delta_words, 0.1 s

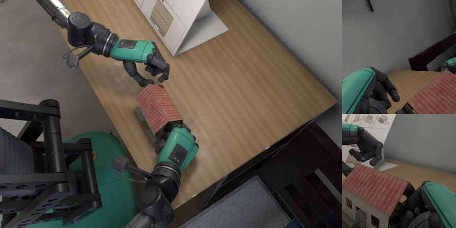R -26 649 254, -21 77 61, 66 -35 66, 0, tips 21 44 81, 20 45 124, 6 43 74, -10 40 66, -22 39 60. L -48 591 354, 48 79 -39, -86 52 0, 6, tips 17 -32 106, 18 -62 108, 7 -44 74, -10 -40 66, -22 -39 59. Base. Camera 659, -3 91 42, 100 3 0

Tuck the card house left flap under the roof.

R left 4 down 8 near 1 tipnear 1 tipleft 1t500500500i499491496m500500500r500499500l500500500 L left 2 near 4 tipaway 0 close 1t500499500i499500500m500500499r500500500l500500500 B500500500
